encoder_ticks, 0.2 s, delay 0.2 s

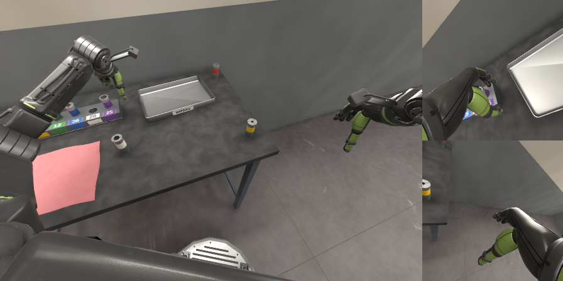R joints 73 71 -64 121 -119 79 -127, 472 -308 177, 1 -1 -100, 100 -9 1, 96, tips 15 -12 123, 21 106 124, 4 106 125, -13 107 122, -28 104 102. L joints 61 55 -46 83 39 -84 53, 590 451 140, 2 2 -100, -80 -60 -2, 57, tips 15 -11 124, 24 -82 125, 6 -83 125, -10 -40 63, -22 -39 57. Torso joints 430. Base. Head 10 52. Camera 97 13 541, 61 10 -79, 17 -99 0
2881,2859,1325,3422,689,2944,603,96,15,-12,123,21,106,124,4,106,125,-13,107,122,-28,104,102,2744,2669,1527,2987,2495,1095,2646,57,15,-11,124,24,-82,125,6,-83,125,-10,-40,63,-22,-39,57,430,0,0,2048,2157,2640

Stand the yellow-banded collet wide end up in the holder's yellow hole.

2881,2859,1325,3422,689,2944,603,96,15,-12,123,21,106,124,4,106,125,-13,107,122,-28,104,102,2734,2611,1514,3098,2486,1046,2669,59,15,-9,124,24,-84,125,6,-85,125,-10,-40,66,-22,-39,59,430,0,0,2048,2157,2640
